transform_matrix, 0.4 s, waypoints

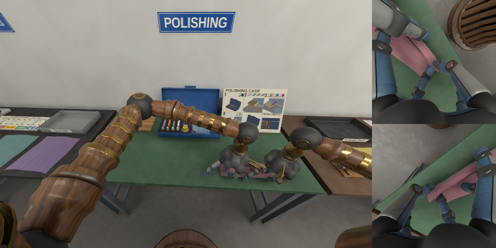R 428 -403 883, 0 0 -100, 99 14 0, 0, tips 0 -10 180, 124 0 173, 1 9 180, -124 0 173. L 444 -206 884, 0 0 -100, -99 -14 0, 0, tips 0 8 179, 126 0 172, 0 -12 179, -123 0 174. Base. Camera 120 -1 1490, 75 3 -66, 4 -100 0
right matrix: -0.141 0.990 0.003 0.428 0.990 0.141 -0.002 -0.403 -0.002 0.002 -1.000 0.883; gripper: 0.000; thumb: 0.000 -0.010 0.180; index: 0.124 0.000 0.173; middle: 0.001 0.009 0.180; ring: -0.124 0.000 0.173
left matrix: 0.144 -0.990 0.000 0.444 -0.990 -0.144 0.000 -0.206 -0.001 0.000 -1.000 0.884; gripper: 0.000; thumb: 0.000 0.008 0.179; index: 0.126 0.000 0.172; middle: 0.000 -0.012 0.179; ring: -0.123 0.000 0.174
base: 0.000 0.000 0.000

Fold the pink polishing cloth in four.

right matrix: -0.141 0.990 0.002 0.418 0.990 0.141 -0.002 -0.403 -0.002 0.002 -1.000 0.885; gripper: 0.009; thumb: 0.000 -0.014 0.179; index: 0.144 0.000 0.159; middle: -0.001 0.015 0.179; ring: -0.146 0.000 0.157
left matrix: 0.144 -0.990 0.000 0.433 -0.990 -0.144 0.001 -0.205 -0.001 0.000 -1.000 0.886; gripper: 0.014; thumb: 0.000 0.017 0.178; index: 0.146 0.000 0.157; middle: 0.000 -0.016 0.179; ring: -0.146 0.000 0.158
